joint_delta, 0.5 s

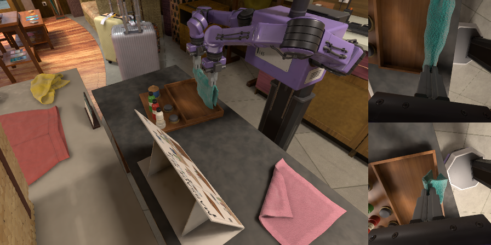R joints 69 77 118 135 -45 -123 17, 361 -261 157, -1 0 -100, -99 12 1, 4. L joints 117 3 72 97 91 86 -36, 383 -86 157, 0 0 -100, -99 12 0, 4. Torso joints 738. Base. Camera 880 584 673, -33 -65 -68, -88 48 -2

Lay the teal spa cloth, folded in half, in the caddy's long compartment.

R408430496390355561408496 L421458445384477461441497 T501 B500500500
